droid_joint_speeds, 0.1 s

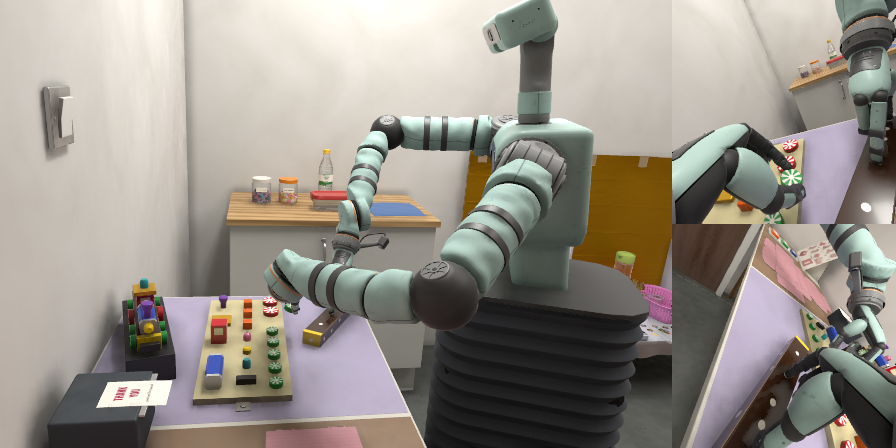R joints 98 20 -111 92 78 -19 28, 392 113 37, 0 0 -100, 12 99 0, 59, tips 13 -11 103, 13 85 105, 6 36 62. L joints 27 64 -34 98 120 -45 -15, 466 230 66, -9 -47 -88, -77 59 -24, 9, tips 13 -24 104, 13 -55 105, 5 -37 55. Torso joints 260. Base. Camera 145 1145 517, 24 -93 -27, -96 -26 5

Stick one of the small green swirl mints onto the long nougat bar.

[0.00, 0.00, 0.00, 0.00, 0.00, 0.00, 0.00, 0.46, 0.000, 0.000, 0.000, 0.000, 0.000, 0.000, 0.000, 0.000, 0.000, -0.37, 0.22, 0.22, 0.53, -0.28, 0.18, -0.44, 1.00, 0.000, 0.000, 0.000, 0.000, 0.000, 0.000, 0.000, 0.000, 0.000, 0.000, 0.000, 0.000, 0.00]
